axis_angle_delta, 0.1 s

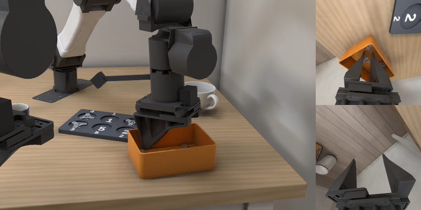R 398 -297 127, 2 1 -100, 1 100 1, 75. L 438 68 35, 8 0 -100, 3 100 0, 18. Camera 742 -515 363, -41 84 -36, 89 45 2

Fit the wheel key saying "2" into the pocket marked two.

right position: 0.0 0.0 0.0
left position: -0.2 0.0 -1.2; rotation: 0.10 0.97 0.21 0.5; gripper: 1.8
